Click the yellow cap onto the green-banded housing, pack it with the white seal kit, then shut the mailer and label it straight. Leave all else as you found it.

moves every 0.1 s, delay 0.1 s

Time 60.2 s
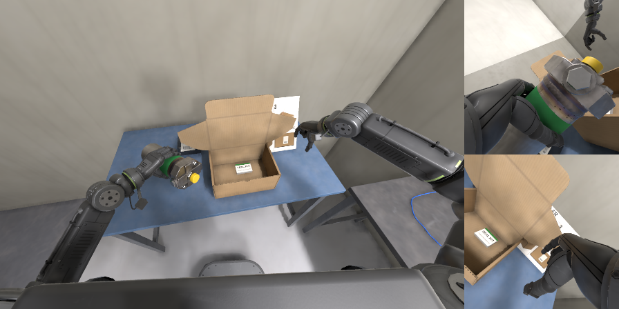C551 R566609351500600500470500595043t513501605i513577606m505536562r492534555l482533550e617569268 L448613329539576551460564435073t516507604i517421605m503422606r490421602l476413586e397613225 E498551

B488443537
B489449532
B491457527
B493467521
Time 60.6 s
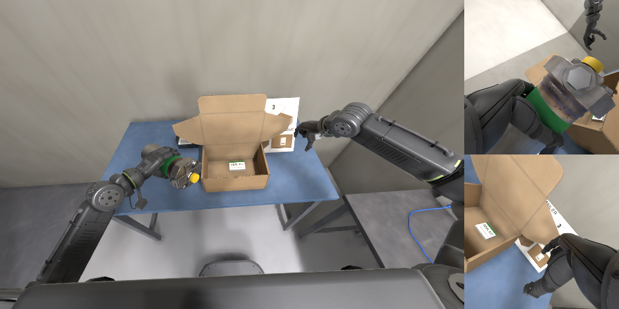C551 R566609352500600500470500595043t513501605i513577606m505536562r492534555l482533550e617569269 L447613329539576551460564435073t516507604i517421605m503422606r490421602l476413586e397613224 E498551

B495479513
hold
hold
hold
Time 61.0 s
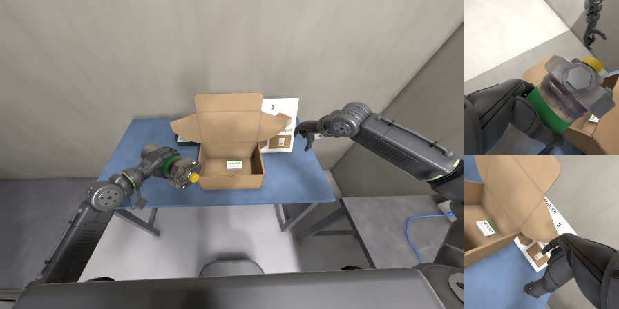C551 R565609352500600500470500595043t513501605i513577606m505536562r492534555l482533550e618569270 L447613329539576551460564434073t516507604i517421605m503422606r490421602l476413586e399613223 E498551

hold
hold
hold
Le489491503
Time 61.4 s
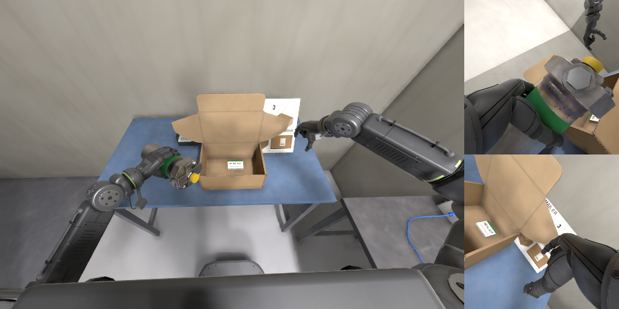C551 R566609351500600500470500595043t513501605i513577606m505536562r492534555l482533550e620569269 L448613329539576551460564435073t516507604i517421605m503422606r490421602l476413586e400613222 E498551

Le470475506
Le457460510
Le455454514
Le462456515
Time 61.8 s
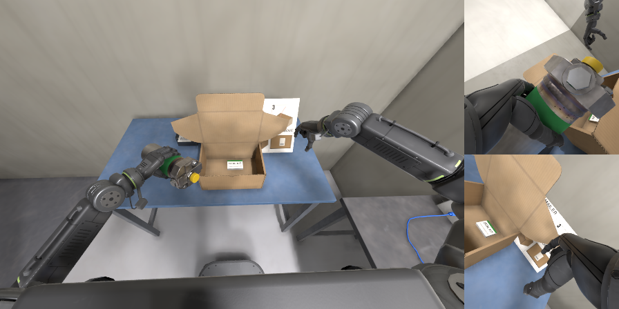C551 R566609351500600500470500595043t513501605i513577606m505536562r492534555l482533550e620569269 L448613329539576551461564434073t516507604i517421605m503422606r490421602l476413586e393606224 E498551

Le470461515
Le478467514
Le483472513
Le487476512
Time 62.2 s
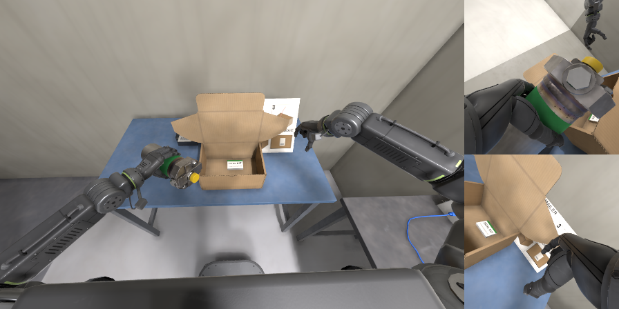C551 R566609351500600500470500595043t513501605i513577606m505536562r492534555l482533550e620569269 L448613329539576551461564434073t516507604i517421605m503422606r490421602l476413586e381593228 E498551

Le489478511
Le492482510
Le493483510
Le494484510
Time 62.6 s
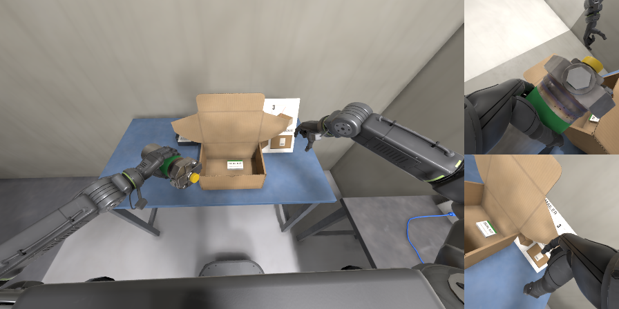C551 R566609351500600500470500595043t513501605i513577606m505536562r492534555l482533550e620569269 L448613329539576551460564435073t516507604i517421605m503422606r490421602l476413586e378586231 E498551

Le493483509
Le494484509
Le495485509
Le495484510
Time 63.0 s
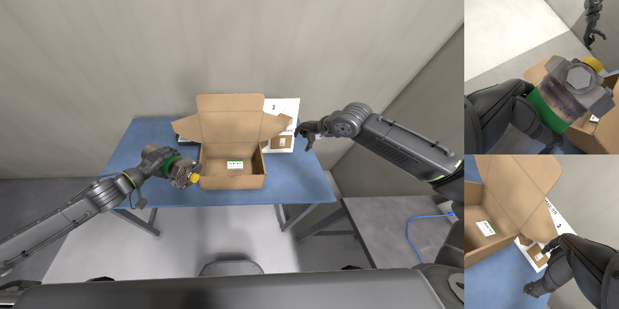C551 R566609351500600500470500595043t513501605i513577606m505536562r492534555l482533550e620569269 L448613329539576551460564435073t516507604i517421605m503422606r490421602l476413586e376582233 E498551

Le495483511
R503499503501503504500t500506500i500494500 L507496500500497500500e498491515
R506500510501507510500t500511500i500489500 L517497505501494500500e505506521
R510502519502512519500i500489500 L533500513501489500500e516529530
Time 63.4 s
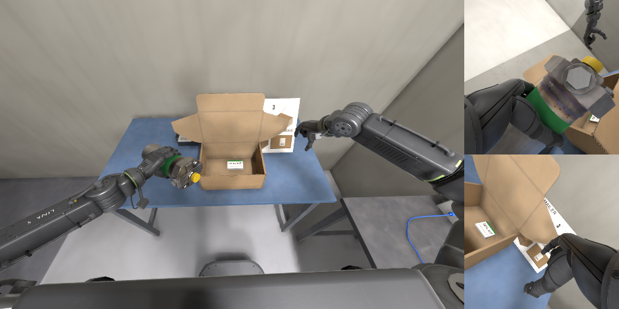C551 R566609352498600501472499596039t513504605i513575606m505536562r492534555l482533550e620569269 L449613329538576552462564434073t516507604i517422605m503422606r490421602l476413586e375578236 E498551

R514504528502517526500t500509500i500491500 L547503519501485501500e530550538
R517505534503521531500i500495499 L558505522501482501500e546564543
R518505536503523533500t500497500i500499500 L562506523502481501500e561567543
R518505535503523534500t500501500i500499500 L563505523502480501500e573564540
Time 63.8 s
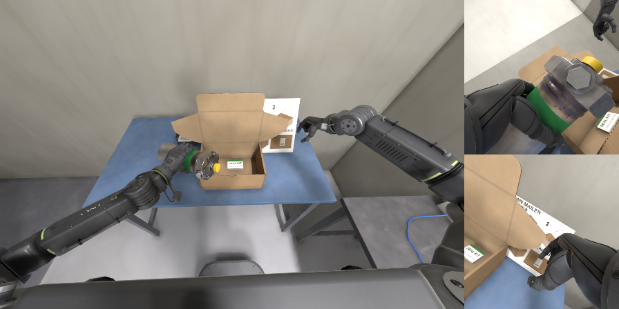C551 R569610363468594506494492599024t513514605i513564605m505536562r492534555l482533550e619571269 L465617338528575559475565429073t516507604i517421605m503422606r490421602l476413586e384594247 E498551

R517505535504523534500t500508499i501490499m500500499r500500499 L562505522502480501500e582556536
R516505534504524534500t499500500i500499500m500500499r501500500 L562504522502480500500e588546532
R515506534504524534500t499501500m500500501r500500501 L562505522502481500500e591534528
R512506530503521530500m500500501r500500501 L555503520501483500500e583521523
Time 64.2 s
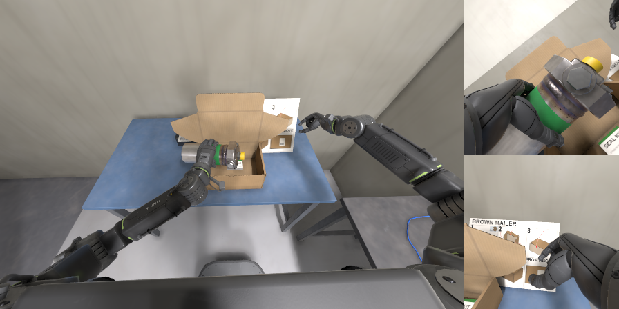C551 R574612376436573522525493596020t513516605i513559605m505536562r492534555l482533550e616577270 L485621347512574566492567427073t516507604i517421605m503422606r490421602l476413586e410615259 E498551

R509505524503517524500 L544502515501486501500e565509521
R505503514502511515500 L528498507500491500500e539501517
hold
L502494497500499500500
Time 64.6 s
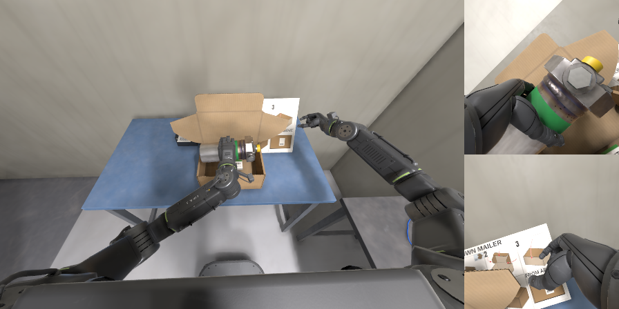C551 R576614385424553537544500590023t512515605i513563605m505536563r492534556l483533550e610584273 L499623353501573568504568427073t516507604i517422605m503422606r490421602l476413586e434620266 E498551

L499495496
hold
hold
hold
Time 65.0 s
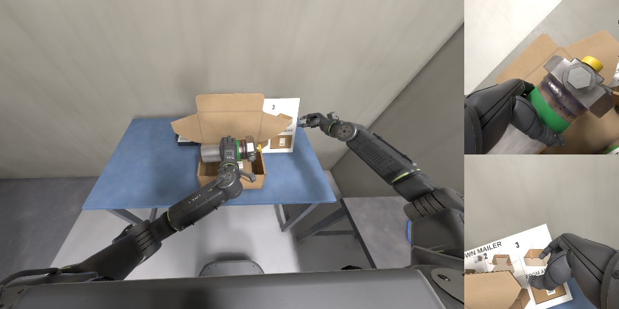C551 R577614385424553538545500589023t512515605i513563605m505536563r492534556l483533550e611584273 L500623354500573568504568427073t516507604i517422605m503422606r490421602l476413586e436620267 E498551

R498498498
R496496498
hold
hold
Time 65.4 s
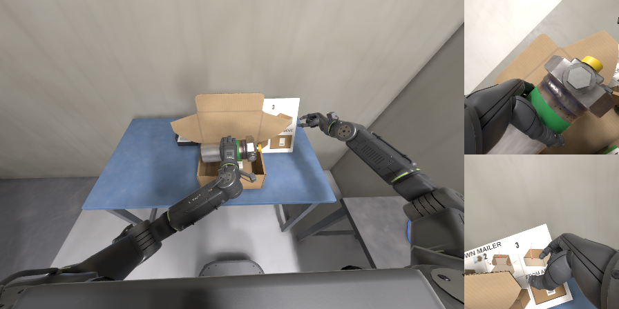C551 R576613386424553538545500589023t512515605i513563605m505536563r492534556l483533550e611584273 L500623353500573568504568427073t516507604i517422605m503422606r490421602l476413586e435620267 E498551

hold
hold
L499501498496501500500
L499509500491501500500
L499520503484502500500
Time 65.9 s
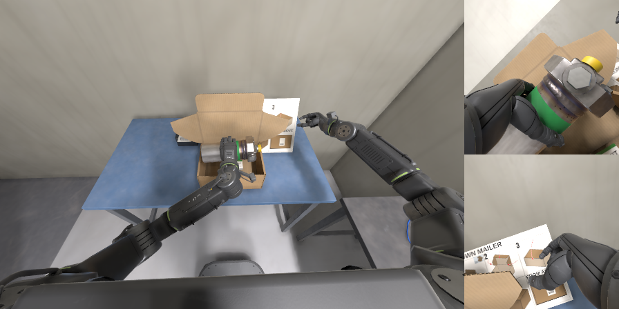C551 R576613386424553538545500589023t512515605i513563605m505536563r492534556l483533550e611584273 L500624354501575566503566425073t516507604i517421605m503422606r490421602l476413586e435620267 E498551

L500528505480503500500
L500533506477503500500e505494513
L500534505477503500500e506493514
L499534504477502500500e508492515
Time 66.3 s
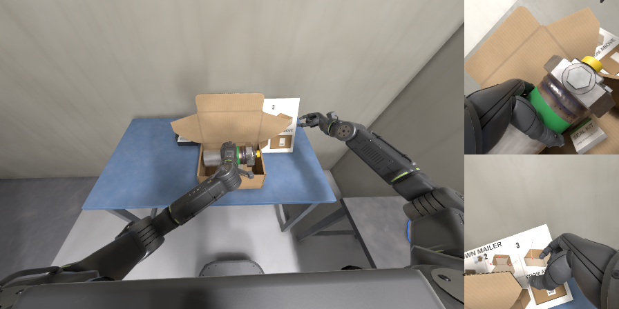C551 R576613386424553538545500589023t512515605i513563605m505536563r492534556l483533550e611584273 L500637356502589546501546411073t516507604i517421605m503422606r490421602l476413586e437619269 E498551

L499534502477501499500e510492514
L499534501477500499500e512492514
L499533501479500499500e514492514
L499528500483500499500e513493512
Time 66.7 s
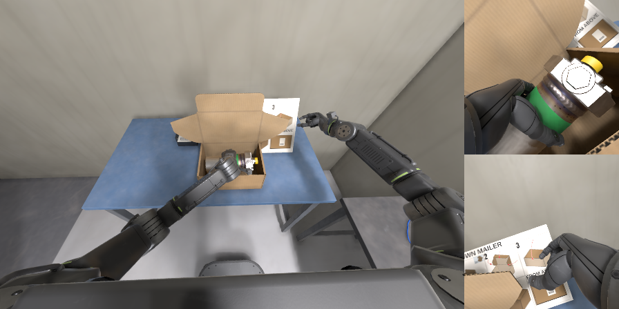C551 R576613386424553538545500589023t512515605i513563605m505536563r492534556l483533550e611584273 L500653357503598520499520402073t516507604i517421605m503421606r490421602l476413586e440617274 E498551

L499522499488500499500e511494509
L499515499492500500500e508496507
L499512498495500500500e507497505
L499509498496500500500e506497505
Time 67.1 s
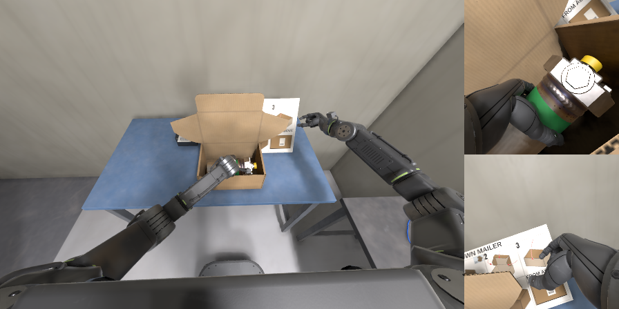C551 R576613386424553538545500589023t512515605i513563605m505536563r492534556l483533550e611584273 L500663357504600505499505400073t516506604i517421605m503421606r490421602l476413586e444615276 E498551

L499512499t498476502i500517501m500510499r500504500
L500507499t499492502i500506501m500504500r500501500
L499501498499500500500t500501500i500499500m500499500r500499500l500499500
Lt500501500m500499500r500499500l500498499
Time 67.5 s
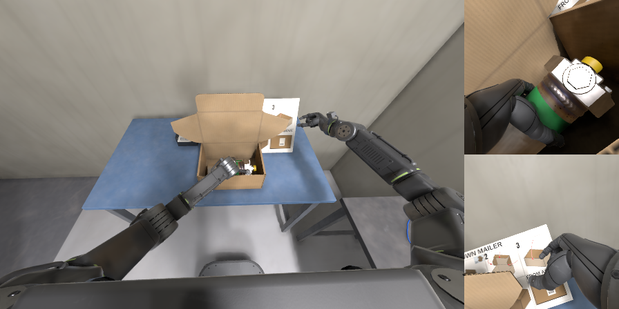C551 R576613386424553538545500589023t512515605i513563605m505536563r492534556l483533550e611584274 L501667357504600502499502400075t516508603i517420605m503421606r490420602l476413586e446615278 E498551

Lt501500500i500498500m500498500r500498500l500497498
Lt500500501i500498500m500498500r500497500l500495497
Lt500502500i500494500m500494500r500494500l500495496
Lt498507497i500490497m500489498r500491499l500491493
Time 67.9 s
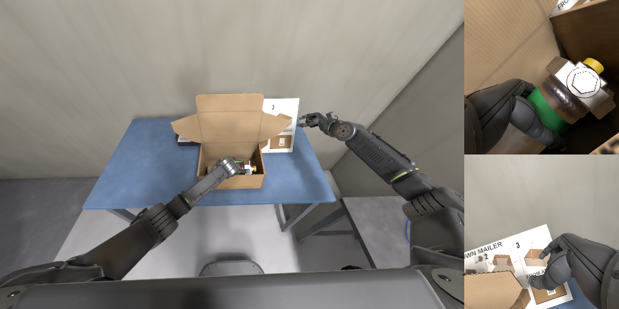C551 R576613386424553538545500589023t512515605i513563605m505536563r492534556l483533550e610584274 L501667357504600501499501400080t516512603i517417605m503418606r490417602l476410584e446615278 E498551

Lt497505497r500491499
Lt496502498r500493499l500495496
Lt496500499l499500500
L499500500t495496501l500503502
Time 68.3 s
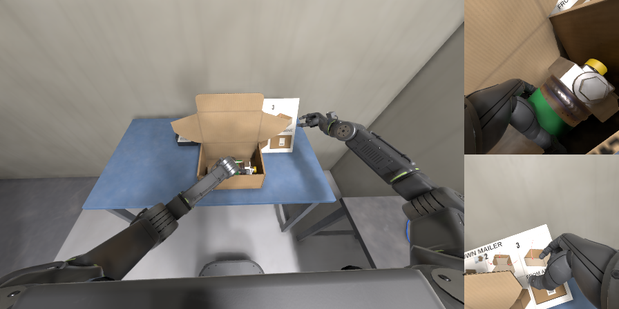C551 R576613386424553538545500589023t512515605i513563605m505536563r492534556l483533550e610584274 L501667357504600501499501400080t514520599i517411604m503408604r489407601l476403579e446615278 E498551

Lt495496501l500504503
Lt499496501l500504503
Lt500497500l500504503
Lt503498500
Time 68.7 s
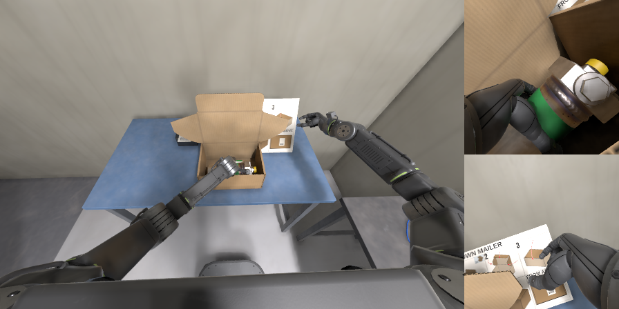C551 R576613386424553538545500589023t512515605i513563605m505536563r492534556l483533550e610584274 L501667357504600501499501400080t510516600i517411604m503408604r489407601l476407582e446615278 E498551

L499498499l500501501
L499490499502500500500t503499501
L499481499505500500500t502499501
L499468499508500500500
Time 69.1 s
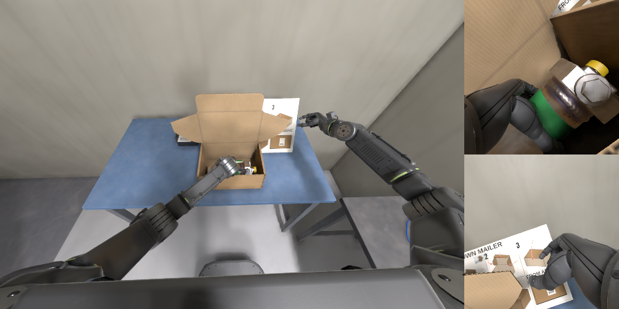C551 R576613386424553538545500589023t512515605i513563605m505536563r492534556l483533550e610584274 L500666357504600502499502400080t513515600i517411604m503408604r489407601l476409584e446615278 E498551

L498458498511500500500t501499501
L495450498515502500500t499500501
L490447496519505499500t499500501e472501494
L482444493525510499500e458501489
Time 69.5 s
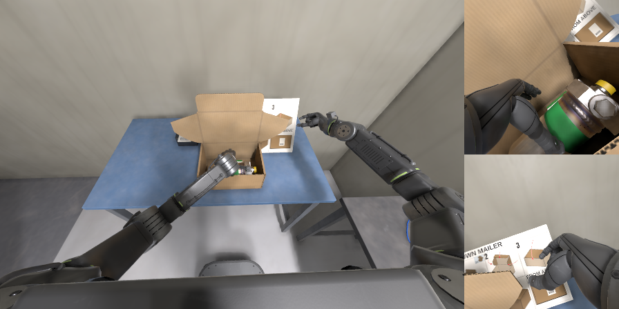C551 R576613386424553538545500589023t512515605i513563605m505536563r492534556l483533550e610584274 L500651358504598517498517401080t513514601i517410604m503408604r489407601l476409584e442616276 E498551

L476443491529513499500e450499484
L476450490527513499500e453498483
L481462492522510499500
L489477495513506499500i501498499
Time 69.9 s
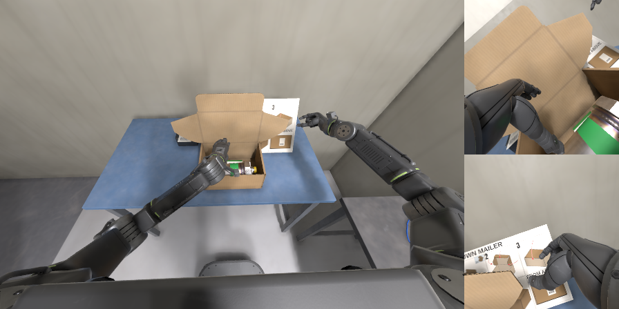C551 R576613386424553538545500590023t512515605i513563605m505536563r492534556l483533550e611584274 L493632356509588546485547413080t513514602i517410604m503408604r489407601l476409584e426616272 E498551

hold
L499497499502501500500
hold
Li500496498
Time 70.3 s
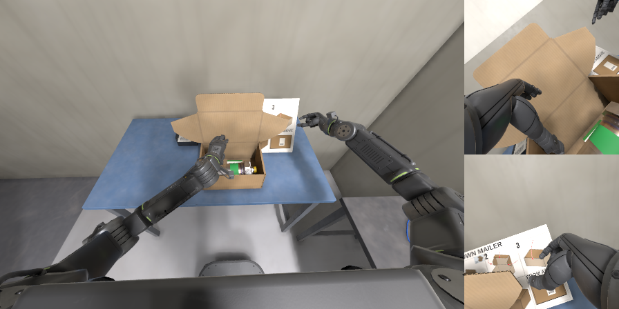C551 R576613386424553538545500589023t512515605i513563605m505536563r492534556l483533550e610584274 L491628356512584553482554418080t513514602i518412604m503408604r489407601l476409584e421616269 E498551

hold
Lt500499500i500497498m501500500r500502500
Lt500498501i501498499r500518501l501507504
Li502499500m502502501r500545491l502531506
Lt500498502i502499500r502556466l505554489
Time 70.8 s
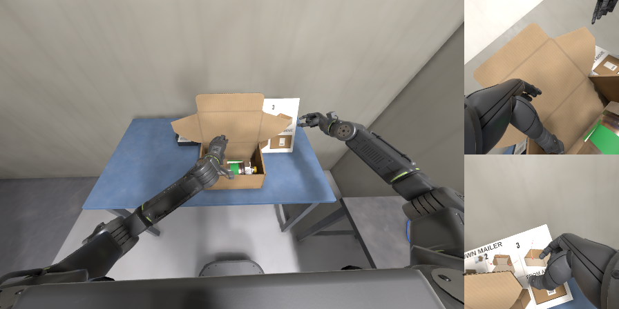C551 R576613386424553538545500589023t512515605i513563605m505536563r492534556l483533550e611584274 L491628356512584553482554418080t513513602i518412605m504408604r489417602l477413586e421616269 E498551

Lt500498501m501502501r502540457l505550466
Lr502517466l502528463
Ll502507477
Lr500501494l501499492
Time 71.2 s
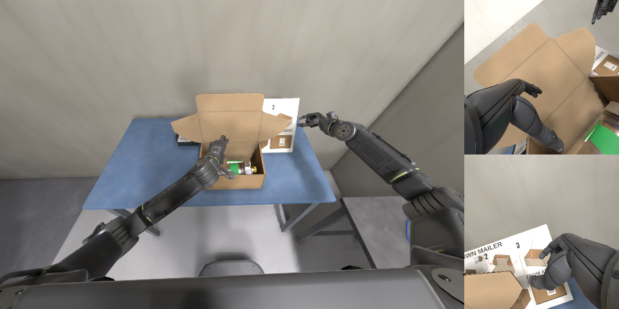C551 R576613386424553538545500589023t512515605i513563605m505536563r492534556l483533550e611584274 L491628356512584553482554418080t513511603i520411604m505410605r491466560l481468556e421616269 E498551

R498499499 L496499499500500499500t500493501i500503501m500503500r500500496l501500496
R492499498 L485498498499499496500t500487501i500508501m500509500
R486499498 L469496498498498493500t500484501i500512501m500513500
R481498497 L449494497496496489500t500487500i500512500m501513500
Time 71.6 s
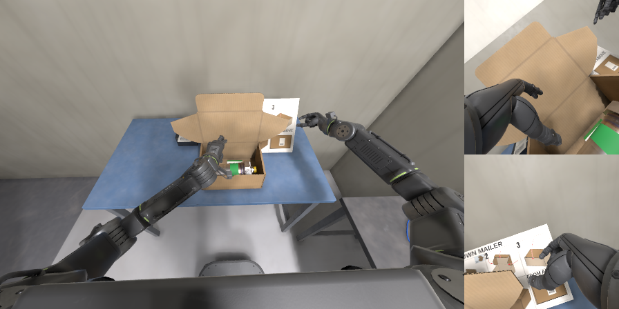C551 R575613386424553538545500589023t512515605i513563605m505536563r492534556l483533550e610584274 L488627356513584553484554417073t513502604i520417606m505415605r492467556l482467551e419615268 E498551

R480498497 L432493496495495485500t500487500i500510499m501512500e449481477
R486498498 L422492495494494483500t500493500i500511500m500512500e443474473
R492499498 L419491495494494482500t500495500i500503500m500505500e443468471
L422491497494494482500t500487499i500504501m500503500r500499499l500500499e449466472
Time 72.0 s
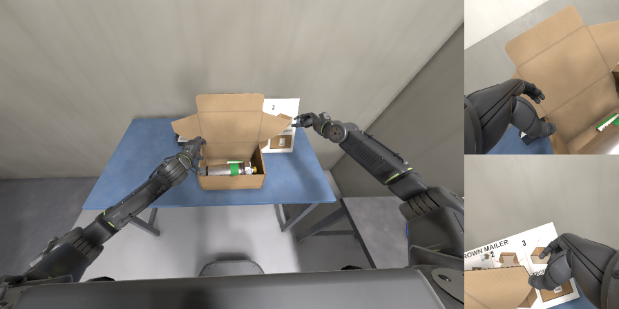C551 R570613386424553538545500589023t512515605i513563605m505536563r492534556l483533550e610585275 L466625355526584548499550413045t513489604i520430605m505431605r492467555l482468550e403610261 E498551

L425490500494494481500t500498500i500502500m500502500r500499500e455463476
L430490505493493480500t500499500i500504500m500505500e464463483
L436490511492492479500i500505499r500500501e471464491
L445489519491491476500t501489498i500505499m500505499r500500499
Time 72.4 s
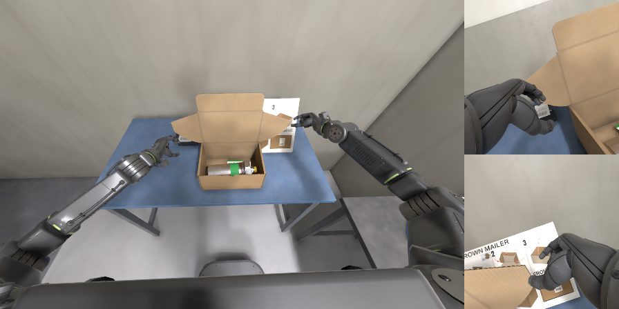C551 R570613386424553538545500589023t512515605i513563605m505536563r492534556l483533550e610585275 L440622356542580544517541410038t513484604i520434606m505434605r492466555l482468550e386597252 E498551

R500499499 L456488529491490474500t500501500i500502500m500501500r500501500
L471486544490489470500t500502500
L486485555489488468500r500500501l500500501
L497486553490490470500
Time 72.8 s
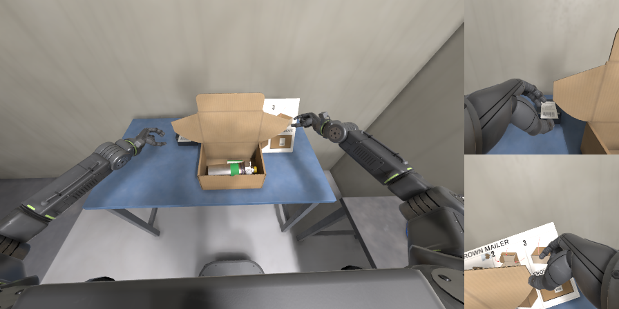C551 R570613386424553538545500589023t512515605i513563605m505536563r492534556l483533550e610585275 L426617368562567541538520410034t513483604i520436605m505437605r492467555l482468550e382588256 E498551

L502488543492492477500
L503493525495495486500
hold
L502499501
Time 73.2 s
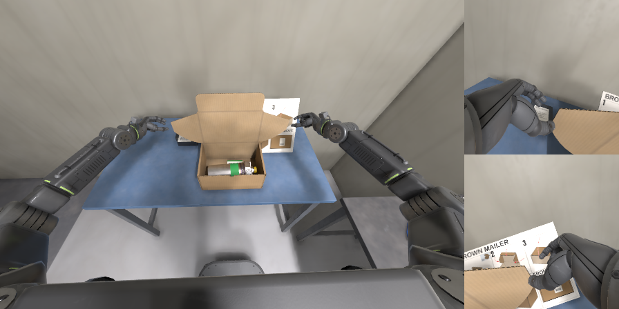C551 R570613386424553538545500589023t512515605i513563605m505536563r492534556l483533550e610585274 L426613381574553542549500413036t513485604i520436605m505436605r492466556l482468550e388587268 E498551

hold
hold
hold
hold
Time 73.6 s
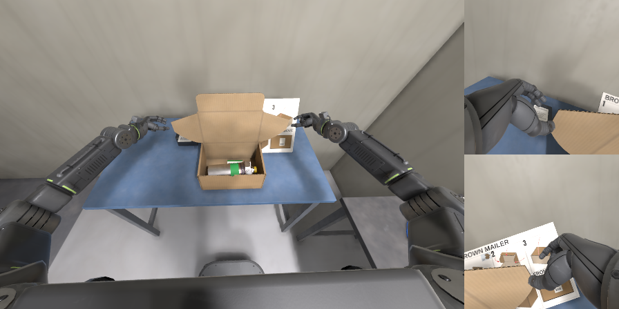C551 R570613386424553538545500589023t512515605i513563605m505536563r492534556l483533550e610585275 L427613382574552542549500413036t513485604i520436605m505436605r492466556l482468550e389588270 E498551

R500500499 L500500499
R500500499 L499500499
hold
hold
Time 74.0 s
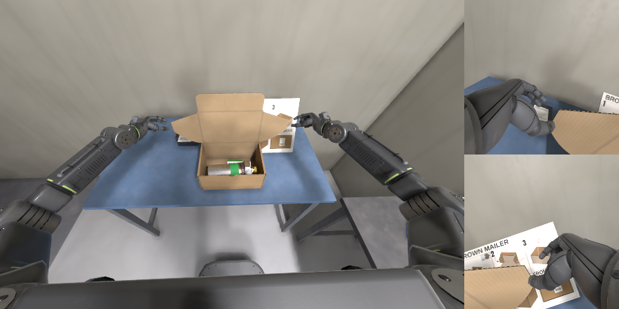C551 R570613386424553538545500589023t512515605i513563605m505536563r492534556l483533550e610585275 L426614382574553542549500413036t513485604i520436605m505436605r492466556l482468550e389588270 E498551

hold
R488499499 L512499499
R476499499t500504500i499497500 L522498500500499501500t500497500i500503500m500502500
R472500499t500507500i499495500 L526498500t500495500i500505500m500505500
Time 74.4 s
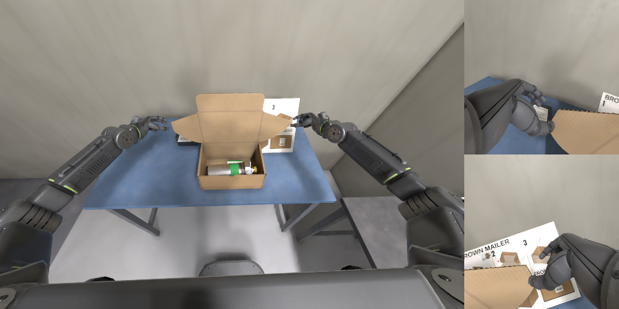C551 R568613386424553538545500589023t512515605i513563605m505536563r492534556l483533550e610585275 L428614382574553542549500413036t513485604i520436605m505436605r492466556l482468550e389588270 E498551

R477499498i500495500 L521498500
R487499498t500506500i500494500 L512499499t500496500i500505500m500505500
Rt500505500i500494500 L506499499t500497500i500505500m500505500
Rt500505500i500494500 Lt500497500i500505500m500505500
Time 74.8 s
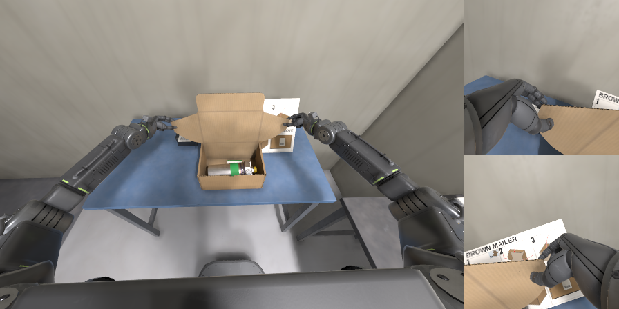C551 R560613386424553538545500589012t512522605i513557606m505536563r492534556l483533550e607588276 L435613382573553542550500413025t513480604i520442605m505442605r492466556l482468550e392592271 E498551

Rt500504500i500494500 Lt500497500i500505500m500505500
Rt500505500i501494500 Lt500497500i500505500m500505500
Rt500505500i501494500 Lt500496500i500505500m500505500
Rt500505500i501494500 Li500505500m500505500
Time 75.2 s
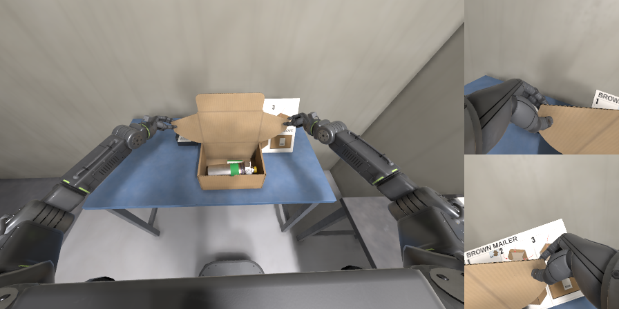C551 R560613386424553538545500589003t513527605i513550606m505536563r492534556l483533550e607588276 L435613383573553542550500413016t513477604i520448606m505448605r492466556l482468550e392592271 E498551

R500499498500501500500t500505500i501494500 L500499498500499500500t500496500i500506500m500505500
R498500496501508501500t500505499i501494499 L502500496501492499500t499496500i500506500m500505500
R497500495502516502500t500502499i500497499 L503500494502484498500t499496500i500506500m500505500
R496500494502522503500t501508497i501492497m500500499r500500499 L503499493503478497500t500496500m500506499
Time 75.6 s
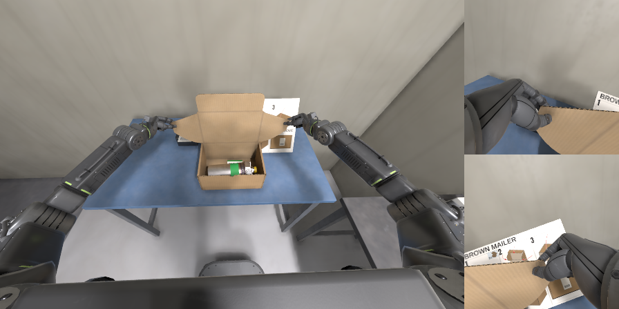C551 R560613385426552542549500587000t512531605i514546606m505536563r492534556l483533550e607589276 L435613382571553546554500416006t513473604i520455606m505453606r492466556l482468550e393593271 E498551

R497499494503525503500t502513495i502487495m500500497r500500497l500500498 L502498493503475497500t500496500i500503499m500501499
R497500494503525503500t503516494i503484493 L502499494503475497500t501496499i499504499m500502499r500500499l500500499e535536493
R496500491503525503500m500500497 L503500491503475497500t502490497i499506498m499504498r500500498l500499498e536532493
R491501473503519503500t505516494m500500497r500500498l501500498 L509500473504481498500t504485494i498509496m499508496r500500497l501500498e527529480
